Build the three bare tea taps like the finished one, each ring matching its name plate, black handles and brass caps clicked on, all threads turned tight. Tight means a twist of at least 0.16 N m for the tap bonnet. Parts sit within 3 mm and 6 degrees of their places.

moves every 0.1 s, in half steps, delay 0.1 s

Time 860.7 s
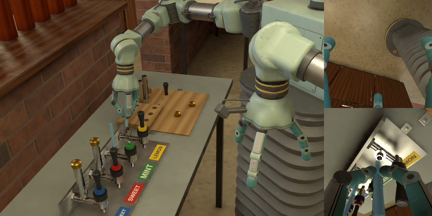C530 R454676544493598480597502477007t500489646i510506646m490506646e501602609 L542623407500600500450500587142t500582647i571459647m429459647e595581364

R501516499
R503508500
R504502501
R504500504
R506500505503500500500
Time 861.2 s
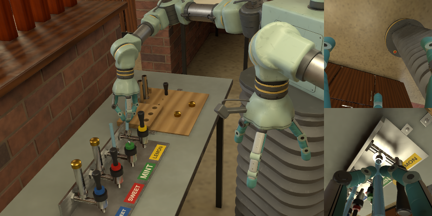C530 R454679544494598481597501477007t500489646i510506646m490506646e500603608 L541623407500600500450500587142t500582647i571459647m429459647e595581364

R503500500511500497500
R500500492521500492500
R497500483529500489500
R495502482532500489500
R497508486524500492500
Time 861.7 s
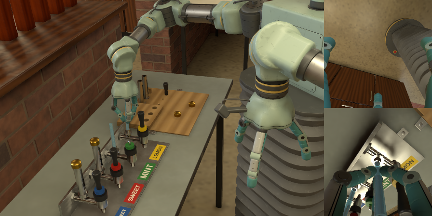C530 R454680543498600493597500478007t500489646i510506646m490506646e496604604 L542623407500600500450500587142t500582647i571459647m429459647e595581364

R501512493
R501514499
R504512501
hold
R503502500
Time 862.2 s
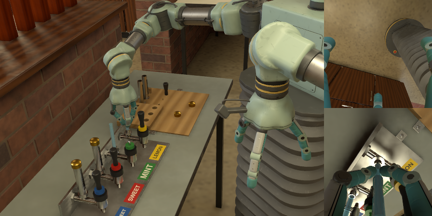C530 R453683542501600501597499478007t500489646i510506646m490505646e492605598 L542623407500600500450500587142t500582647i571459647m429459647e595581364

hold
hold
Rt500504498i494496496m506496496
R503498500t500499500i499500500m501500500
R503496500t500499500i501501500m499501500
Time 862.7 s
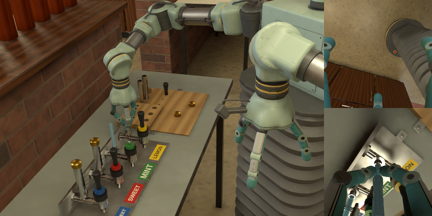C530 R453683542501600501597499478007t500488646i510506646m490505646e492605598 L542623407500600500450500587142t500582647i571459647m429459647e595581364

R503492500t500498500i502502500m498502500
R503476500t500497500i503502500m497502500
R503452500t500492500i507504500m492504500
R504422504t500489500i511506500m489506500
R507402513500498500500t500490500i509505500
